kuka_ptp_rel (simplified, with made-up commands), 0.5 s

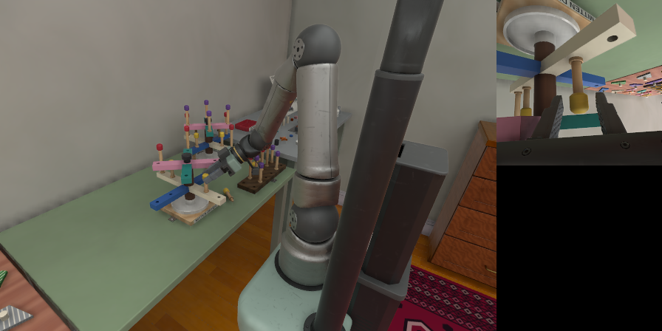R joints 45 10 11 138 77 53 40, 436 -57 167, 58 57 -58, -70 71 0, 40. Torso joints 464. Base. Camera -98 526 618, 48 -75 -46, -83 -55 4

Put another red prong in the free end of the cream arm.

PTP_REL {A1 4.02, A2 -8.51, A3 -5.37, A4 -1.81, A5 -19.34, A6 6.52, A7 8.86}
